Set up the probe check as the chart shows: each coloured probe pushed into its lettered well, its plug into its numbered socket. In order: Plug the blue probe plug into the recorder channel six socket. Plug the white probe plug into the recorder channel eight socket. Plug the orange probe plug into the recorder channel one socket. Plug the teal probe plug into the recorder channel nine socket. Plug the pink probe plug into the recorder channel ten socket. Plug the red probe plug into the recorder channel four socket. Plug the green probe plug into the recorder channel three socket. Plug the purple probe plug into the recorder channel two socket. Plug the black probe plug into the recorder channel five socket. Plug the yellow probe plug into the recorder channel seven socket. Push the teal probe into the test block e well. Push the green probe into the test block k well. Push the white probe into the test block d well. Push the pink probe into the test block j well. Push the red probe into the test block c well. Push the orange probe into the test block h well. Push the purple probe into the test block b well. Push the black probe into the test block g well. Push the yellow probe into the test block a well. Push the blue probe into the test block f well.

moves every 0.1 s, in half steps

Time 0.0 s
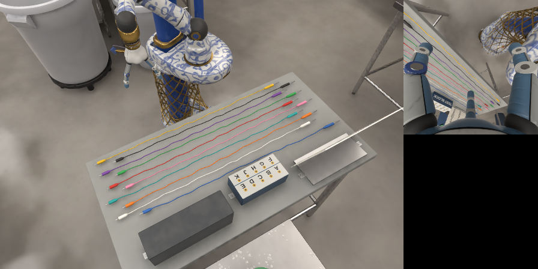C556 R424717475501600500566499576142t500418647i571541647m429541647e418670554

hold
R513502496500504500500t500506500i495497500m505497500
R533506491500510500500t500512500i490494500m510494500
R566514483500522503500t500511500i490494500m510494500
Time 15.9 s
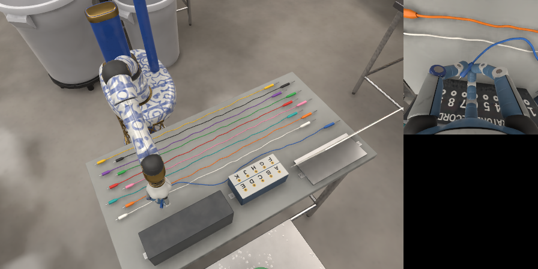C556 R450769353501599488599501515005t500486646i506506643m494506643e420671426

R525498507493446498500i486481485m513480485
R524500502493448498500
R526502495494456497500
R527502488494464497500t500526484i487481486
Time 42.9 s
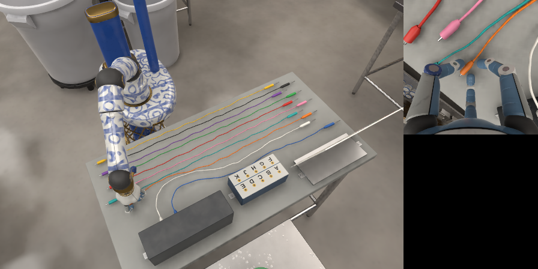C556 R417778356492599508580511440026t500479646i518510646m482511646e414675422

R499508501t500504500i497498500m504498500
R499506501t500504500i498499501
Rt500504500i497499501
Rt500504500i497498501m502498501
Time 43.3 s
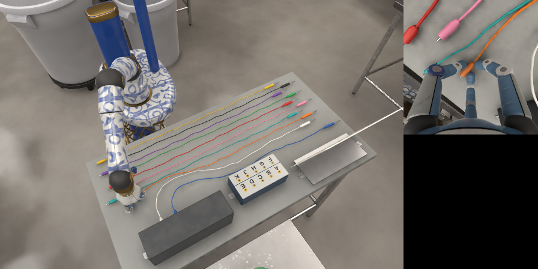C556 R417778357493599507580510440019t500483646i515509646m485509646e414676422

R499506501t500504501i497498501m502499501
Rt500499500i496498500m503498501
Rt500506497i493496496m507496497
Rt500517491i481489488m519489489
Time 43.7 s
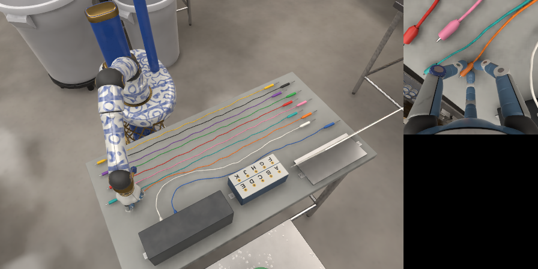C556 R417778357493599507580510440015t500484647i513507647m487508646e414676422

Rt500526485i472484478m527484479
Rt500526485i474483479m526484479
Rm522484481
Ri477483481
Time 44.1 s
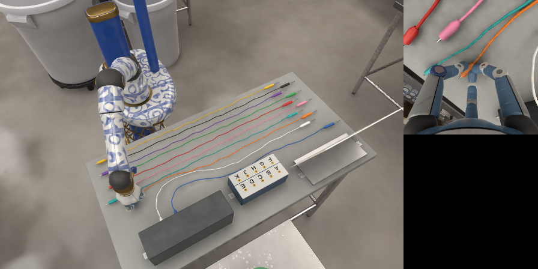C556 R417779357492599507580511440005t500487646i506507643m495507643e414676422

hold
hold
R504478502499492499500
R515454505496484498500
R546452512494470497500
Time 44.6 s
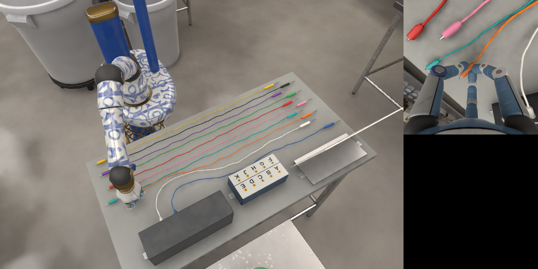C556 R419773357493600505584509447005t500487646i506507644m494507644e414673424

R580468521494456497500
R607482527492446497500
R619490531490444495500
R625494534490444495500
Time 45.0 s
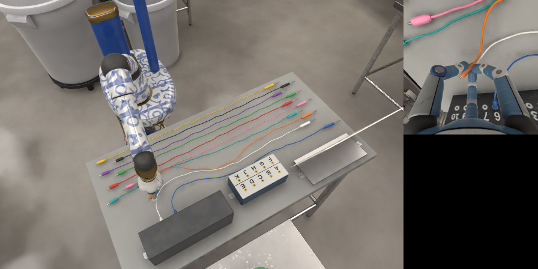C556 R442769363495600496598504482005t500487646i505507644m495507644e420667430

R626496533490444495500
R626496533492442497500
R626496533492442497500
R626496533492444494500
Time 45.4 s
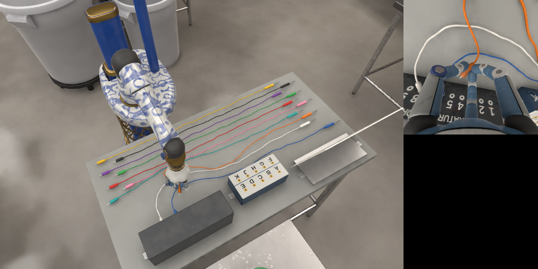C556 R469769369500599488597503524005t500487646i506507644m495507644e428666434

R621498530492444494500
R601500515492452494500
R579502494493462495500
R556506475494474497500i477482480
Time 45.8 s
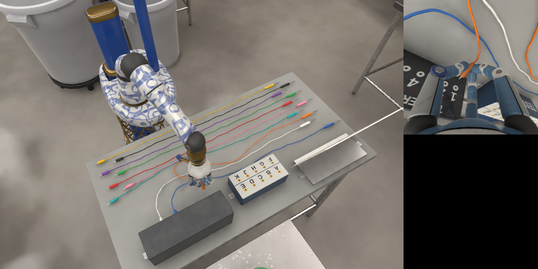C556 R489769371507599485585502553005t500487646i506507644m495507644e435669433

R537508466497486497500
R519506474499494499500
R506500486
R503498494
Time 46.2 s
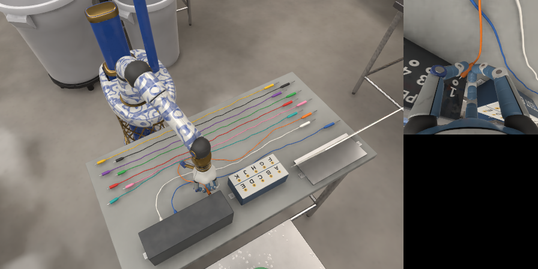C556 R493770366508598484582502557005t500487646i505507644m495507644e437675430

R501500499499500499500
hold
hold
hold
hold
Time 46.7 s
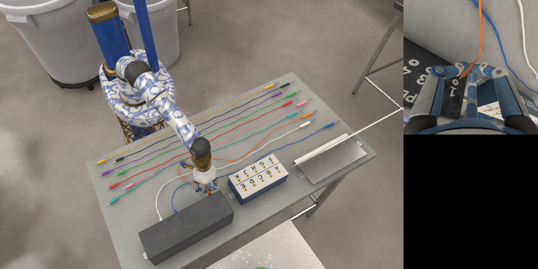C556 R493770366509598484582502557005t500487646i505507644m495507644e437675430

R500496492
R502492485500498500500
R506496483
R508502488i477482479
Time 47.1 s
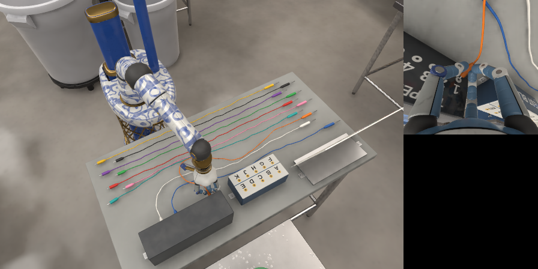C556 R494769363509598484581502558005t500487646i505507644m495507644e437676428

R507502490
R503498492497500500500
hold
R500496497499500499500
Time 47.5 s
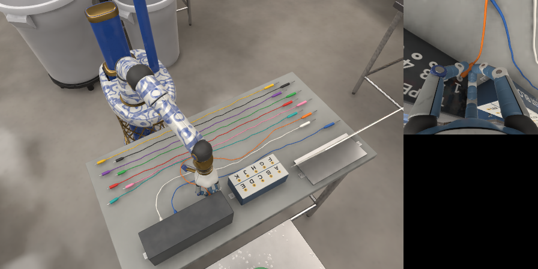C556 R494769362509598483581503558005t500487646i506507644m495508644e438678428

hold
hold
R501494499496500498500t500526484i474480475m524481477
R501490499494500497500t500528482i472479472m526480474
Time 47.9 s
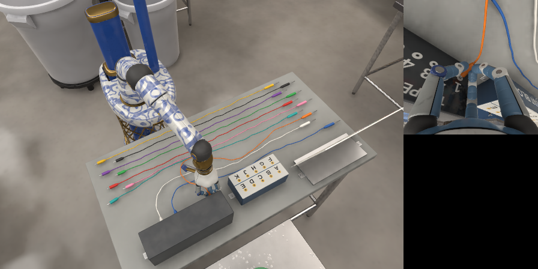C556 R495769362510598482581503558005t500487646i506507644m495508644e438677428

R502488496493500495500i472479471m527480473
R502490496490500495500
R503492494490500495500
R505492493i472480472
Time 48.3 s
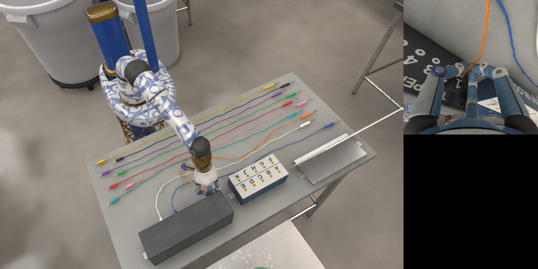C556 R495767362512597477581504558005t500487646i506507644m496508644e437674430

R505496490t500528481
R505498493497500497500
hold
R502498496
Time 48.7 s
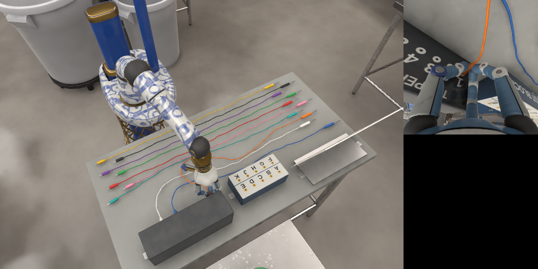C556 R495767361513596476581503558005t500487645i506507644m496508644e437674430

hold
R501498499t500528482
hold
hold
Rt500522487i477484481m521484481
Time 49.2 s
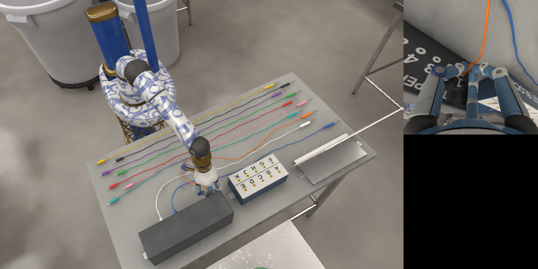C556 R495767361513596476582503558005t500488645i506507644m496508644e437674430

R501500499t500508497i492494495m508494495
Rt500499500i501500500m499500500
Rt500499500m499501500
Rt500498499i501501499m499501499
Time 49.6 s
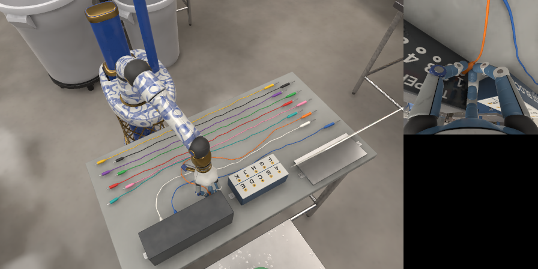C556 R495767360513596476582503558009t500485646i508509645m494509644e437674430

Rt500498499i501501499m499502499
Rt500496500i503502500m497502500
Rt500497500i502501500m497502500
Rt500499500m496502500
R500500500497502500500
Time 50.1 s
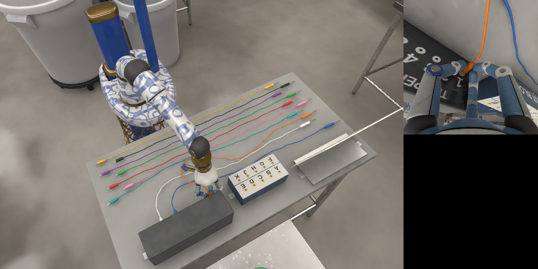C556 R495767361513596476581503558015t500482646i510510644m492511643e437674430

R500504500486502494500m497501501
R500508503476502486500
R500506506482500489500i501500500m498500501
R500500503493500495500i502500501
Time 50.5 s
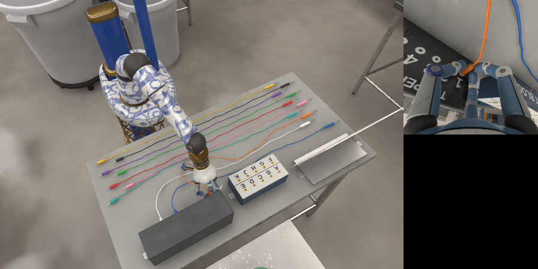C556 R495768361519592464582505557016t500482646i510510644m489512644e437669434

R500500500
Rt500498501i503498502m496497502
Ri500497502m498496502
hold
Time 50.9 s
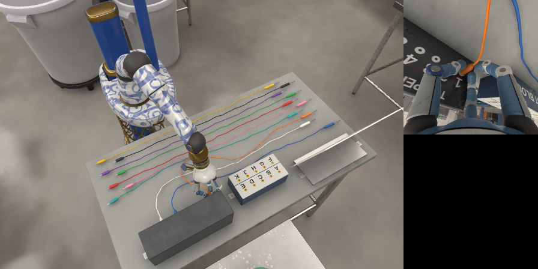C556 R496768361519591464582505557019t500481646i513509646m486509646e437669434

Ri497497501m502497501
Ri496497500m503498500
Ri495497500m504498500
Ri495497499m504498500
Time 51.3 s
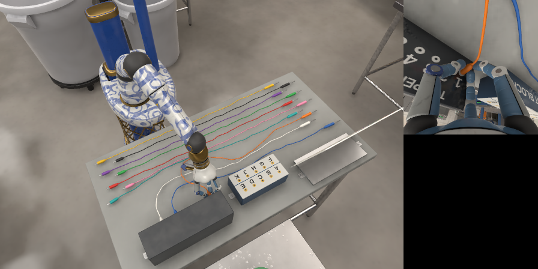C556 R496768361519591464582505557014t500480647i510506647m488507647e437669434

Ri499499499m504498500
Rt500501500i498498499m501499500
Rt500513495i484491490m514491491
Rt500524487i471483477m526484478
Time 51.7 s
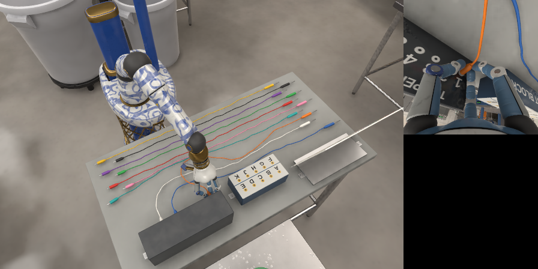C556 R496768361519591464582505557009t500481647i508505647m492506646e437669434

Rt500530481i465479466m533480468
Rt500529481i468480468
R501496499t500529481i468480468
R504494496
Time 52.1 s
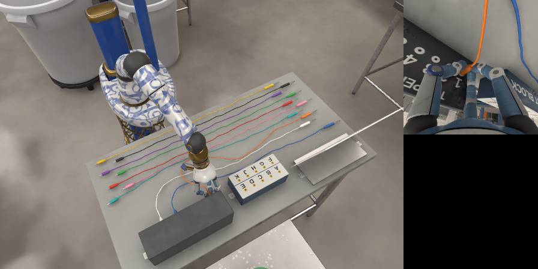C556 R496768361519591464582505557004t500483645i505504645m495505644e437669434

R506494492
R509494489
R510494485
R512496483i467479467m529481471
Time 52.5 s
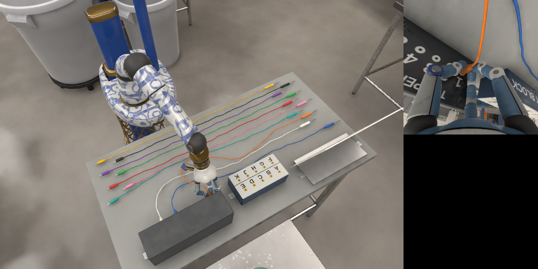C556 R496768360518592465583505556004t500483645i506504645m496505644e437670434

R512496483t500528482
hold
Rm527481472
Ri465480465m526481473
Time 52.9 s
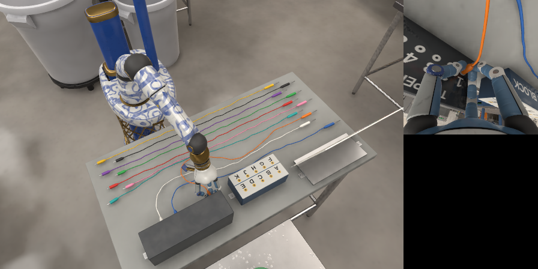C556 R496768360518592465583505556004t500483645i507503646m498505642e438671433

hold
R510494490
R512494492
R514492492
R516492491
hold
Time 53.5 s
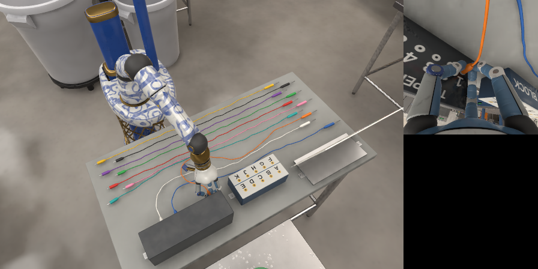C556 R496768360518592465583505556004t500482645i508503646m499504642e438671433

hold
R516492494t500529482
R517492495
R517490495m525482474
R520490495
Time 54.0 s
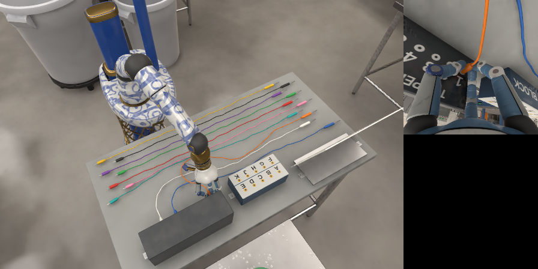C556 R497768360518592465583505555004t500482646i508502646m499504642e438671434

hold
hold
hold
R511492498t500516492i479490486m514490489
R504492499496496496500t500501500i499500500m501500500
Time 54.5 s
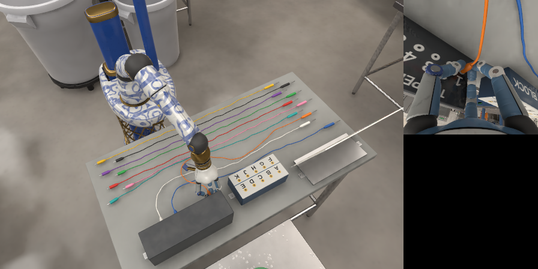C556 R497768360518592464583505555005t500480646i508502647m499503642e438671434

R499494501t500499500i501500500m499501500
R493496504496498498500t500499500i501501500m499501500
R493498504t500500499i500500499m498501500
R494498503t500499499i501500498m498501499
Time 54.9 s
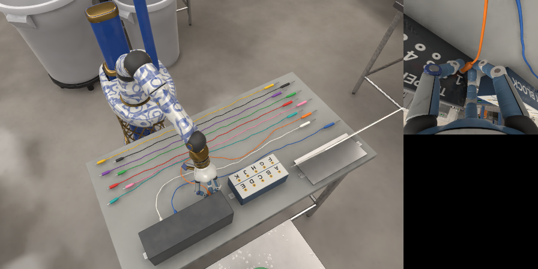C556 R496767360520591463583505556010t500478647i511504648m497505643e437669435

Rt500498499i501500498m498501499
Rm498501500
Rt500501500i501499499
Rt500503500
Rt500504500i500498499
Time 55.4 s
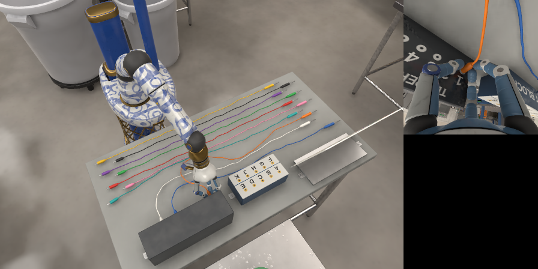C556 R496767360520591463583505556013t500478646i513506646m495506642e437669435

Rt500504500
hold
R497498500i499497499
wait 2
R497500500501500501500
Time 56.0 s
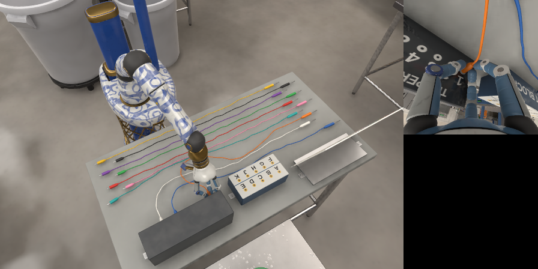C556 R495767360520591463583505556012t500481646i513506646m495506642e437668435

R496502501504500502500t500499500i499501500m494500504
Ri500502500m496499504
R497500500t500504498i493498497m499498500
Rt500517492i479489486m516489488
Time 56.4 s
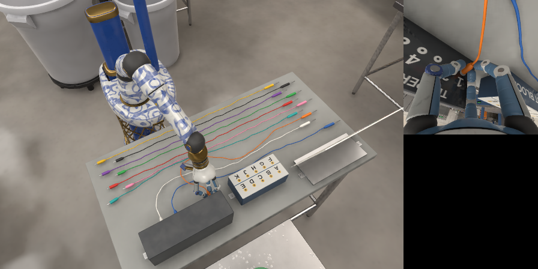C556 R495768361519591464582505556014t500481646i512507646m491507646e436669434

Rt500526485i468482474m527482475
Rt500521488i475484480m522485481
Rt500521488i477483481
R501498499t500523486i475482477m523483478
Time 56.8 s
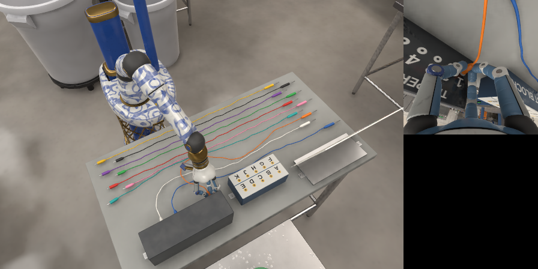C556 R495768361519591464582505556006t500484644i507506644m496506643e436669434

R504498496i476482478m522483479
R506498495i475481477m523483478
R509498492t500526483i472480473m525481474
R510498488
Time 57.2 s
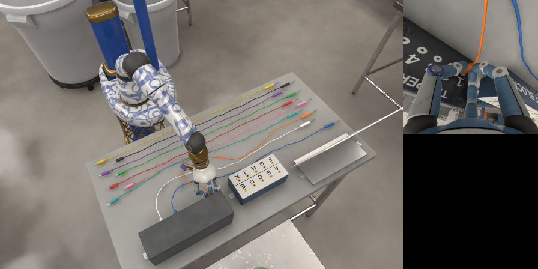C556 R495768360519592465583505556005t500485644i507506644m497506642e437670434

R512498483m524482475
hold
Rt500525484i470481472
R510498488
